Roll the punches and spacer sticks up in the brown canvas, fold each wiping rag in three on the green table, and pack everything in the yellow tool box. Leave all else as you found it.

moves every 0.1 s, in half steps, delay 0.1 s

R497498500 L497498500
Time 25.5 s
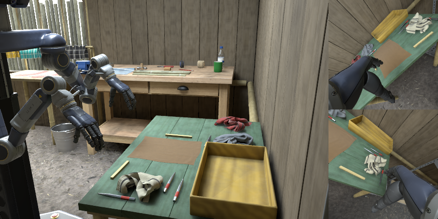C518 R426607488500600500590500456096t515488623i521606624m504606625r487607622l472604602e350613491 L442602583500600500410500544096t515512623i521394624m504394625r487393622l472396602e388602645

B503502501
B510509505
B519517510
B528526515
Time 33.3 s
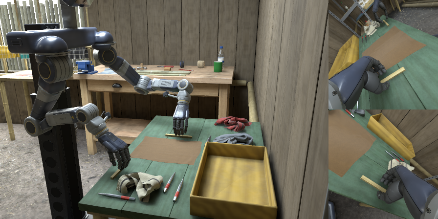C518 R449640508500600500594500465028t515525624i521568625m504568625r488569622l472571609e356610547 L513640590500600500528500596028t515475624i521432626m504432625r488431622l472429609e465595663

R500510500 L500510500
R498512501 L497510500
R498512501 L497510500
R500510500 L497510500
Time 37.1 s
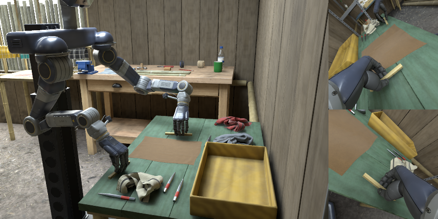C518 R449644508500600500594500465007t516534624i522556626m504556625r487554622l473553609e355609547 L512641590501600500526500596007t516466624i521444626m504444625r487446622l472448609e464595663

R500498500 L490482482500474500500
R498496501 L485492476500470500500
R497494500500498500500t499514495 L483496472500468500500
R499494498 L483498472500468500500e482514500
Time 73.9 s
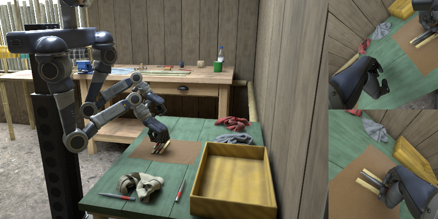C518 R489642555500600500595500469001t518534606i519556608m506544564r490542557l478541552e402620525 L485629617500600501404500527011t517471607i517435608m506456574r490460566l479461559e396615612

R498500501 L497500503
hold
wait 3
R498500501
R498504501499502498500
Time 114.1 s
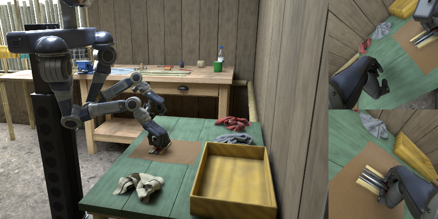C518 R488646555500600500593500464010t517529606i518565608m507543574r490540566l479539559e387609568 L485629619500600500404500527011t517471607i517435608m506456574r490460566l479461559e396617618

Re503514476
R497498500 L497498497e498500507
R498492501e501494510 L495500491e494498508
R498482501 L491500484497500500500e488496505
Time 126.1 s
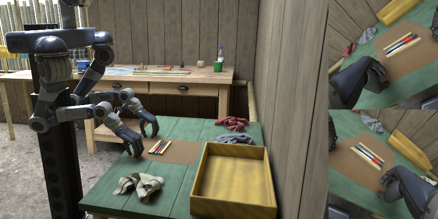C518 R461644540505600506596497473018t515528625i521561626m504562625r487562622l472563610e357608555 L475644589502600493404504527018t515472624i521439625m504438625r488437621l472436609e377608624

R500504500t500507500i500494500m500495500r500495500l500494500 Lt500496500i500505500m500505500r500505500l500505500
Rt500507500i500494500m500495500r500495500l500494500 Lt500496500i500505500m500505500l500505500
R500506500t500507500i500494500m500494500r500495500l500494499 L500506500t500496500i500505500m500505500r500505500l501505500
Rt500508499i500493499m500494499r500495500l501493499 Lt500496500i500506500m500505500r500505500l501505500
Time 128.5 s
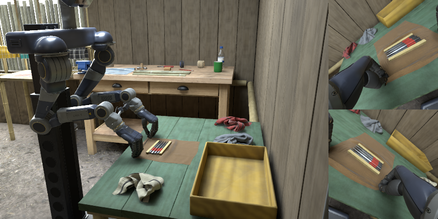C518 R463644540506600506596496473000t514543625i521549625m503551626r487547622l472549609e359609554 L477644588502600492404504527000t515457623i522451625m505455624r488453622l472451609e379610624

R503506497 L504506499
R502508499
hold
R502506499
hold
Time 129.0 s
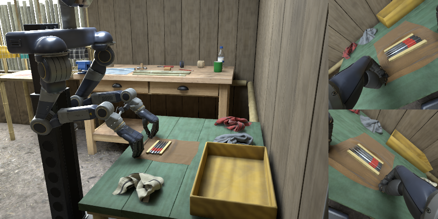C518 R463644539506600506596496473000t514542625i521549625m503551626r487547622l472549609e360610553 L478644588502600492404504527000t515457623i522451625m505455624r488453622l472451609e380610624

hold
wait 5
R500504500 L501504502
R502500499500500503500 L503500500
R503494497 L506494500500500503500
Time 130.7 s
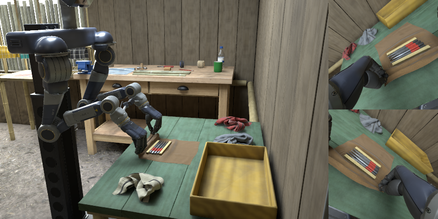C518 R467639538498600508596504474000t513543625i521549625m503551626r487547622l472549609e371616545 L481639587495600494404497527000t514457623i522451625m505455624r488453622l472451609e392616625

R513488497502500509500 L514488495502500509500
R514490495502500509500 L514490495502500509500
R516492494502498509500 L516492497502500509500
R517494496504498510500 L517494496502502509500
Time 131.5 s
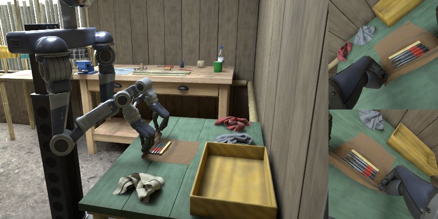C518 R474635536485598511595518475000t513543625i521549625m503551626r487547622l472549609e391621520 L488636585482598498405483527000t514457623i522451625m505455625r488453622l472451609e419621633

R506498498503500503500 L507496499501500504500
R502498499
R500498500500500500500
hold
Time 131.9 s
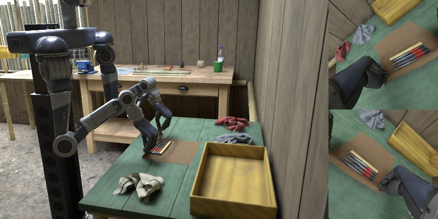C518 R475635536481597513595521475000t513543625i521549625m503551626r487547622l472549609e396619514 L490635585478598499406479527000t514457623i522451625m505455625r488453622l472451609e425621635

hold
L500500500
R500500500 L502500499501500502500
R506500498500500503500 L504500499501502504500
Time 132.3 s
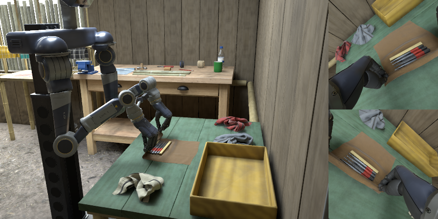C518 R476635536482598512595521475000t513543625i521549625m503551626r487547622l472549609e397619514 L490635585478598499406479527000t514457623i522451625m505455625r488453622l472451609e425621635

R510500496501500507500 L509500498501502504500
R514500495502500509500 L516500497502500506500
R516500494502500509500 L517500496502500509500
R519500494502500509500 L517500496502500509500
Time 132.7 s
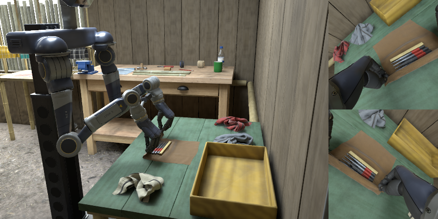C518 R478635535477596513593526476000t513543625i521549625m503551626r487547622l472549609e401618510 L493635584474596501407475528000t514457623i522451625m505455625r488453622l472451609e431620636

R517500496504498507500 L517502496502500509500
R517502496504498507500 L517502496502500509500e542488509
R517504496502500509500 L517504496502502509500
R516506494502500509500 L516506497502500509500
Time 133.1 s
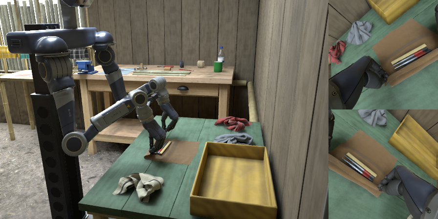C518 R483636534469594515591534477000t513543625i521549625m503551626r487547622l472549609e410614504 L497636583466594503410467528000t514457623i522451625m505455625r488453622l472451609e443617637

R516506494501500507500 L514506495502500509500
R516508494501500507500 L516506494501500507500
R516506497502500509500 L516506497501502507500
R513506497504498507500 L513506497501502507500
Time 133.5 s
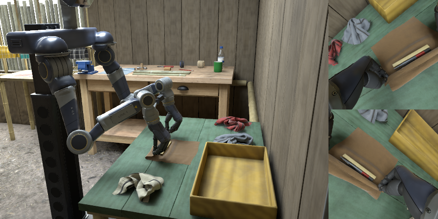C518 R486637532463591517589540478000t513543625i521549625m503551626r487547622l472549609e416612502 L501637582460592504412461528000t514457623i522451625m505455625r488453622l472451609e449615637

R511504498501498504500 L511504498502500506500
R506502498500500503500 L506502498
R502500499 L502500499
L498500501500500500500
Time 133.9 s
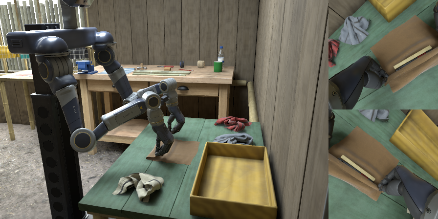C518 R488638532460590517588543478000t513543625i521549625m503551626r487547622l472549609e418611502 L503638581458590505413458527000t514457623i522451625m505455625r488453622l472451609e451613636

L498500501
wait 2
R500500500
L500500500
R502500499500500497500 L503502500499500498500
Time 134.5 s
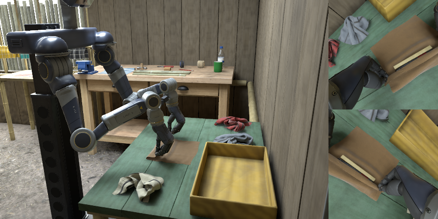C518 R488638532461590517588542478000t513543625i521549625m503551626r487547622l472549609e418611502 L503638582458590505413458527000t514457623i522451625m505455625r488453622l472451609e451613636

R506502498499500496500 L506502498499500496500
R510506496499500496500 L509504498499500493500
R512506495498500494500 L510506496499500493500
R512506495499502493500 L513506497498500494500
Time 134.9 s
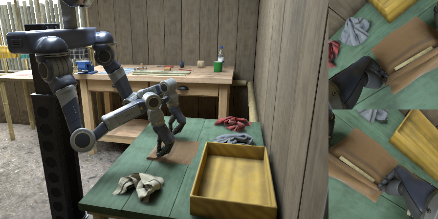C518 R490639532463591517589540478000t513543625i521549625m503551626r487547622l472549609e418611502 L504639581460592505412461527000t514457623i522451625m505455625r488453622l472451609e451613636

R510506496499502493500 L513504497498500494500
R509504498498500494500 L510504499498498494500
R509504498498500494500 L509504498499498496500
L504502499500500497500
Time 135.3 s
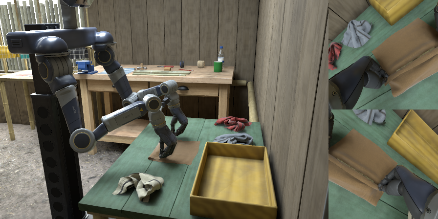C518 R493641531467593516590536477000t513543625i521549625m503551626r487547622l472549609e417611502 L507641580464593503411465528000t515457623i522451625m505455625r488453622l472451609e451614636

hold
hold
hold
R500498500t503517494i499492497m502495497r500503500l500502500 L500498500t502489496i499507497m500501499r499498500l499498500
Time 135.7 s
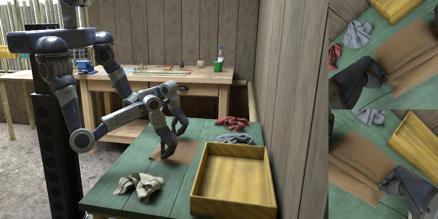C518 R494641531468594515591534477000t513543625i521549625m503551626r487547622l472549609e417611502 L508641580465594503410466528000t515457623i522451625m505455625r488453622l472451609e451614636

Rt502502498i500504500m501506499r500507500l498509501 Lt501501499i500496500m499489502r499489501l498492501
R502498499t502486499i501516501m501513499r499517501l499520501 L502498499t501516501i501481502m499482501r499479501l499481501
Rt502481499i501517500m500516499r500519500l500519500 Lt500522502i500482501m499477501r499476501l500479500
Rt501480499i500518499m500513499l501513499 L500498500i499484500m500487500r501485499
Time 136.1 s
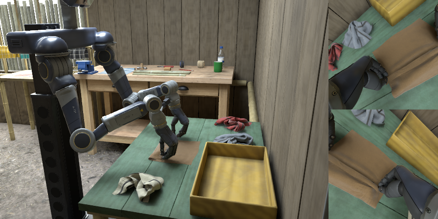C518 R494641530468594515591534477013t515533624i521560626m504562625r487562622l471566610e417611502 L509641580465594503410466528017t515469624i522436627m504438626r487434623l471434610e451613636

Rt500488500i500512499m500510500r501509499l501508499 Li499492499m500490500l501493499
Rr500506500l501505500 Lt500503500i499496499r501499499l501496499
hold
hold
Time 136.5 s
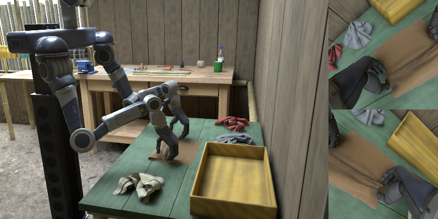C518 R494641530469594515591534477035t515521624i521572625m504572625r488571622l472573609e417611502 L509641580465594503410466528034t515478625i521429626m504429626r488428622l472426609e451613636

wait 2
Rt500501500
hold
Rt500506500i500495500m500495500r500495500l500496500 Lt500497500i500501500m500501500r500506500l500506500
R500498500 L498498501499500498500t501492498i500504499m500502499
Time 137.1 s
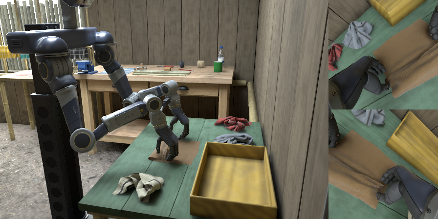C518 R494641530468594515591534477035t515522624i521572625m504572625r487572622l472574610e417611502 L509641580465594503410466528034t515478625i521428626m504428626r488428622l472425609e451613636

R502494499500500497500i500495500m500495500l500496500 L500494500499500496500t500495500i500504500m500504500r500503500l500503500
R503488500499500493500t500504499i500498500m500499500 L504488499499500493500t500496499m500502499r500501500l501501500
R504484499496500490500t500499500i499500500 L506484498498498491500t500492498i500504499m500502499
R509482498495500488500t499500500i499500500m500499500 L509482498496498490500t500499500i500501500m500501500
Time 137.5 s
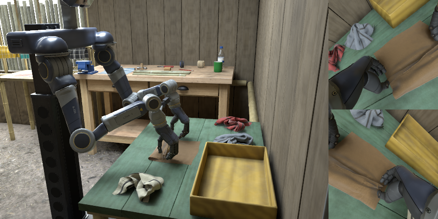C518 R495639530472595515592531477024t515528624i521566625m504567625r487567622l472570610e417611502 L510639579468595502409469528025t515472624i521432625m504432625r488432622l472430609e451614636

R516484494497502487500t500499500m500499500 L514484495497500487500t500495499i500504499m500502500
R522488492498502486500 L522488492497500484500t500503501i500499500m500499500
R528492489497502484500i501500500 L528494489497498484500t500496499i500503499m500501499
R534498487496500483500e503496492 L535498485494498484500t500505502i500498501m500501501
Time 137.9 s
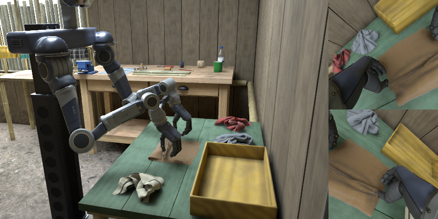C518 R500636528483598512595520475024t515527624i521567625m504566625r487567622l472569610e417611502 L515637578479598499406480527020t515468623i521435625m504432624r488433622l473431609e451614636

R538500486496500483500 L538500483494500484500t500504501i500499501
R539502484496502483500 L538502483496500483500
R538502486496502483500 L537502484496498483500t500502500
R536502487494502484500 L535504485496498483500e507494502
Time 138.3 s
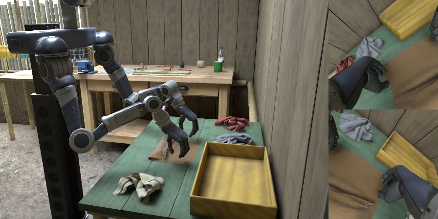C518 R509637525494599509596509474024t515527624i521567625m504566625r487567622l472569610e417611501 L523637574490599496404491528023t515472624i521434626m504434626r488433622l473431609e452613636

R530506489495502486500 L530506489495498486500
R522512492498500489500 L522510492496500490500
R514516495499500493500 L514514495498500491500
R509516498498500494500 L510516496
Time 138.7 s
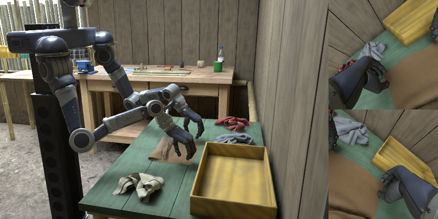C518 R516640523503600507596499473024t515527624i521567625m504566625r487567622l472569610e417611501 L530640571500600493404502527024t515473624i521434626m504434626r488433622l473431609e452613636

R504516499 L506516498499500496500
R502514499 L503514500
R500510500 L498512501
R498508501 L498508501
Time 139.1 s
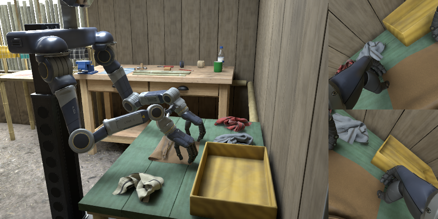C518 R517643522505600506596497473024t515527624i521567625m504566625r487567622l472569610e416611502 L531643571502600492404504527024t515473624i521434626m504434626r488433622l473431609e451613636

L497506500
R497502500
hold
hold
hold
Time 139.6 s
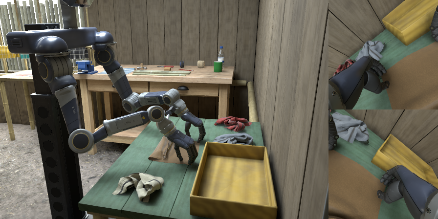C518 R517644522505600506596497473024t515527624i521567625m504566625r487567622l472569610e416612502 L531644571502600492404504527024t515473624i521434626m504434626r488433622l473431609e451614636

R498500501 L500500500
R498502501 L500502500
R498504501 L498504501
R498504501
L498502501
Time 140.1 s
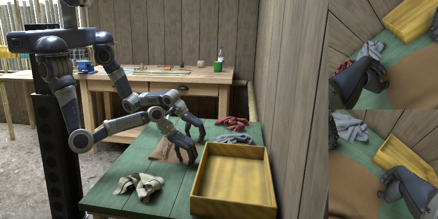C518 R517644522505600506596497473024t515527624i521567625m504566625r487567622l472569610e416612502 L531644571502600492404504527024t515472624i521434626m504434626r488433622l473431609e451614636

hold
Rr500497500l500497500
Rt500504500i499497500m500499500r500494500l500494500
Rt501508498i499495499m500498499
Lm500500499
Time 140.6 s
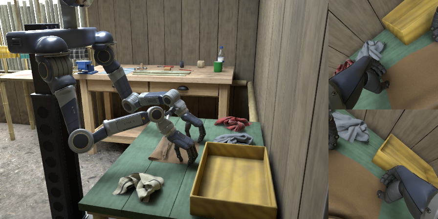C518 R517644522505600506596497473023t515528624i521566625m504566625r487564622l472567610e416612502 L532644571502600492404504527024t515473624i521434626m504434626r488433622l473431609e451614636

Rt500504499m500498500r500498500l500497500
Rt499499501i501500500
Rt499497502i500501501m500500501
R497500500t500501500i500499500m500499500r500498500 L496502501t500496501i500505500m500504501r500505500l500504500
R494502500t501507498i500496499m500497500l500499500 L494504502t500496500
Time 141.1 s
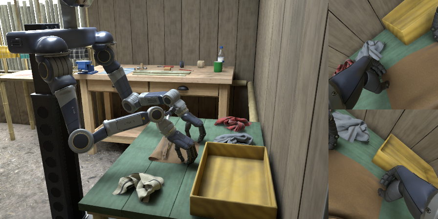C518 R517645522505600506596497473015t515533623i521562625m504564625r487560622l472562610e416612502 L532644571502600492404504527024t515473624i521434626m504434625r488433622l473431609e451614636

R491502502t501508498i500495499r500498500l500498500 L491504502t500495500i500506500m500504500r500505500l500504500
R491502502 L491504502t500494500i500506500m500506500r500505500l500504500
R491502502i500498500m500498500r500498500 L491504502i500506500r500505500l500504500
R491502502t500502500i500498500m500498500r500498500l500498500 L490504504t500495500i500506500m500505500r500505500l500504500
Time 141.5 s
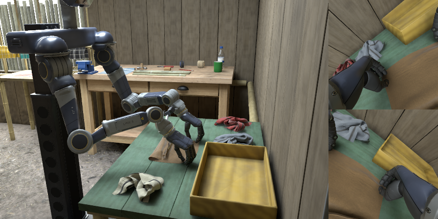C518 R516645523505600506596497473004t516540622i521558624m504560624r487558622l472560610e414612503 L530644571502600492404504527013t515468624i521440626m504439625r488439622l473436609e450614636

R491502502i500498499 L490504504t500495500i500506500m500506500r500505500l500504500
R491502502t500503499i500497499m500498500r500498500 L491504502t500495500i500506500m500505500r500505500l500504500
R491502502l501498500 L491504502t500496500i500507499m500505500r500505500l500504500
R490500501 L490504504t500495500i500506498m500505500r500505500l500504500
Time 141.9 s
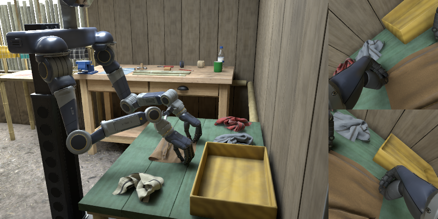C518 R514645523505600506596497473000t516542622i521556623m504558624r487556622l472558610e413613503 L529644572502600492404504527000t515461625i521447626m504447625r488445622l472441609e448615636

R491500502r500499500 L490504504t500494500m500505500r500505500l500504500
Ri500498500 Lt500495499m500501500r500505500l500507500
Lt501490496i499505498m500502498l500507500
Rt500502500m500499501 L496506501t502485495i499507498m501504498
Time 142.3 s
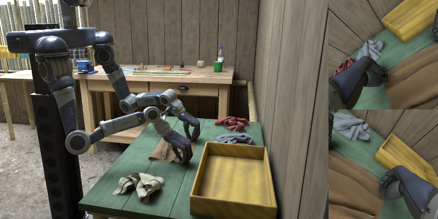C518 R513645523505600506596497473000t516542621i521556624m504557624r487555622l473556610e412614504 L528644572502600492404504527000t514461626i521452625m504450626r488451622l472446609e447615636

Lt502483494i499507497
Rr500499500l500499500
Rt500503499i500497499m500499500r500498500
Rl500498500
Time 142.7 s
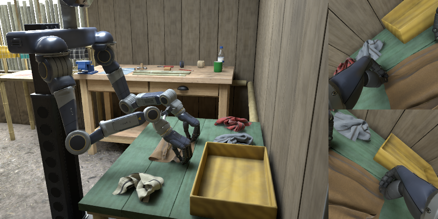C518 R513645523505600506596497473000t516543622i521555624m504555624r487553622l473555610e412614504 L528644572502600492404504527000t515460625i521451625m504450626r488453622l472451609e447615636

hold
Rt500507498i499495499m500498500 Lt502480493i499510496m500506497
Rt500508497i499494498 Lt502479492i498511495
Rt501508497 Lt502479492
Rt501508497i500493498m500498500r500499500l500499500
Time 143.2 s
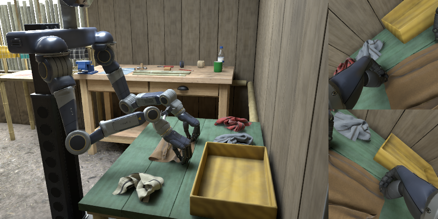C518 R513645524505600506596497473000t515544621i521555624m504554624r487553622l473554610e412614504 L528644572502600492404504527000t514458625i520453624m504450626r488453622l472451609e447615636

Li500510496
hold
Rt501507497i499494498m500497499r500499500
Rr500499500l500499500
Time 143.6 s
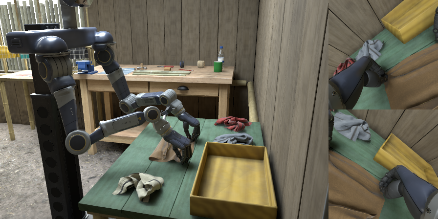C518 R513645524505600506596497473000t515546621i521554625m504554624r487551622l472553610e412614504 L528644572502600492404504527000t514459625i521453625m504450626r488453622l472451609e447615636

Rt501508497
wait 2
R496500498r500499500 L497502503
R496496498 L497498503
R496488498i500493497 L495492504
R497482500 L494484502
R496478501 L494480502
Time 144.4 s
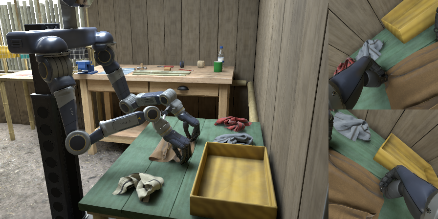C518 R513644523504600506596497473000t515546621i521554625m504554624r487550622l472552610e412614504 L527644572502600492404504527000t514459625i521452625m504450626r488453622l472451609e447615636

R494478502 L494478502
R494478502 L494480502
R494478502 L494478502
R494480500 L494480502
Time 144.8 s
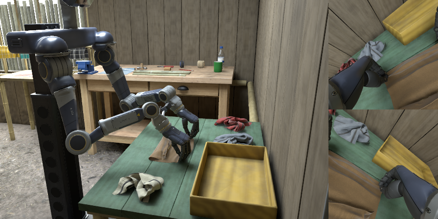C518 R512639524505600506596497473000t515546621i521553625m504554624r487550622l472552610e413613503 L526640573502600492404504527000t514459625i521452625m504450626r488453622l472451609e447615636

R494482500e505496490 L496482501
R496482501e505496490 L496484501
R496488501e503496495 L496488501
Re503498497 L497492500
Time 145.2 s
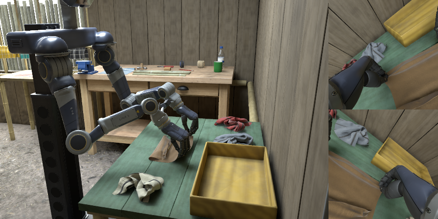C518 R511635524505600506596497473000t515546621i521553625m504554624r487550622l472552610e414612502 L526635573502600492404504527000t514459625i521452625m504450626r488453622l472451609e448615636

hold
R498498501
hold
hold
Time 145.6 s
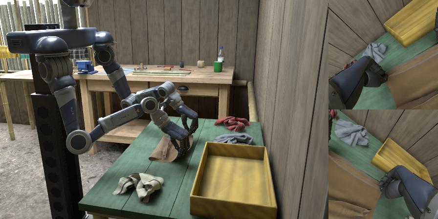C518 R511635524505600506596497473000t515546621i521553625m504554624r487550622l472552610e414612502 L526635573502600492404504527000t514459625i521452625m504450626r488453622l472451609e448615636

R497498500 L497498503
R496496501 L494496502
R491490502500500497500 L490490504499498498500
R487484503 L486484505
R481478503 L481480506
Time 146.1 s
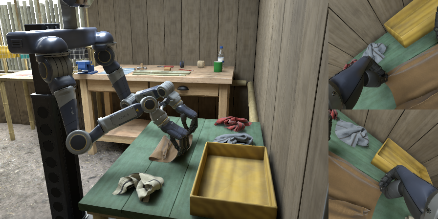C518 R510634524506600506596496473000t515546621i521553625m504554624r487550622l472552610e413613502 L525634573502600492404504527000t514459625i521452625m504450626r488453622l472451609e448615636

R480474504499502498500 L480476507500500497500
R480474504 L480474507
R478474506499500498500 L477474507500500497500
R477476504499500496500 L477476507
